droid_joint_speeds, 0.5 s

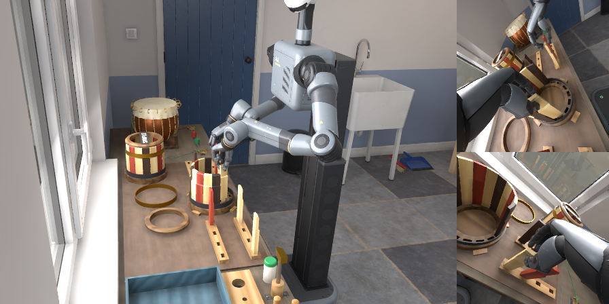R joints -31 33 -35 131 -18 -58 47, 342 -184 190, -1 0 -100, 100 -2 -1, 21, tips 17 29 123, 25 67 124, 6 66 124, -13 40 66. L joints 8 52 -45 128 51 -55 -17, 392 80 226, 0 -1 -100, -31 95 -1, 5, tips 16 -36 123, 24 -58 124, 6 -57 124, -13 -42 57. Torso joints 837. Base. Camera 794 1618 980, -24 -89 -40, -97 25 3

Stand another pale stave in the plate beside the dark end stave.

[0.00, -0.01, 0.00, -0.05, -0.01, 0.04, 0.01, 0.93, 0.000, 0.013, 0.001, -0.001, -0.013, 0.000, 0.000, -0.013, 0.000, 0.000, 0.000, 0.000, -0.01, -0.04, -0.04, -0.08, -0.04, 0.05, -0.02, 1.00, 0.000, 0.000, 0.000, 0.000, 0.000, 0.000, 0.000, 0.000, 0.000, 0.000, 0.000, 0.000, 0.000, 0.000, 0.000, 0.000]
